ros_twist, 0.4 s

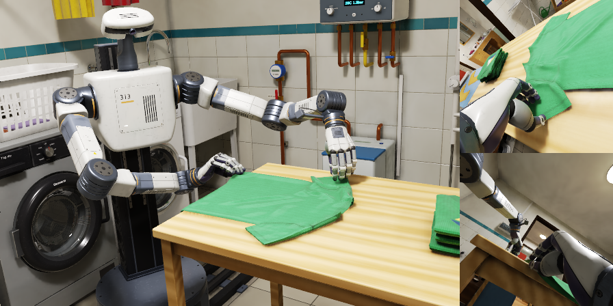R 445 212 811, 78 58 -24, 19 15 97, 0, tips 16 38 125, 22 52 126, 4 49 126, -13 53 122, -28 54 110. L 679 405 825, 0 1 -100, -89 45 0, 34, tips 15 -23 124, 21 -71 125, 4 -71 125, -13 -71 121, -28 -74 109. Base. Camera 1757 -486 1314, -86 43 -28, 47 88 -7

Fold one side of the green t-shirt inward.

right_twist: {linear: {x: 0.000, y: 0.000, z: -0.003}, angular: {x: 0.01, y: 0.00, z: 0.00}}
right_gripper: {position: 0.000}
right_thumb: {thumb_x: 0.003, thumb_y: 0.035, thumb_z: -0.013}
right_index: {index_x: -0.003, index_y: -0.018, index_z: -0.006}
right_middle: {middle_x: 0.000, middle_y: -0.010, middle_z: -0.005}
right_ring: {ring_x: 0.000, ring_y: -0.010, ring_z: 0.000}
right_little: {little_x: 0.000, little_y: -0.007, little_z: 0.000}
left_twist: {linear: {x: 0.000, y: 0.000, z: 0.000}, angular: {x: 0.00, y: 0.00, z: 0.00}}
left_gripper: {position: 0.034}
left_thumb: {thumb_x: 0.000, thumb_y: 0.000, thumb_z: 0.000}
left_index: {index_x: 0.000, index_y: 0.000, index_z: 0.000}
left_middle: {middle_x: 0.000, middle_y: 0.000, middle_z: 0.000}
left_ring: {ring_x: 0.000, ring_y: 0.000, ring_z: 0.000}
left_little: {little_x: 0.000, little_y: 0.000, little_z: 0.000}
cmd_vel: {linear: {x: 0.000, y: 0.000}, angular: {z: 0.000}}
